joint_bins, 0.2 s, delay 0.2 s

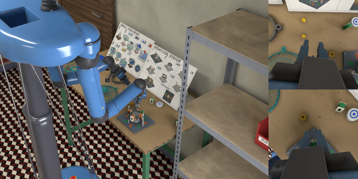R joints -10 2 100 22 -80 -47, 500 -58 93, 27 43 -86, 84 -54 0, 21. L joints -12 0 104 0 -71 0, 550 120 117, 54 -11 -83, -20 -98 0, 26. Torso joints 758. Base. Camera -591 -1430 1403, 50 65 -57, 79 -61 0

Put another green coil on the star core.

127 127 124 131 128 120 1 128 128 128 128 128 128 71 128 128 128 128
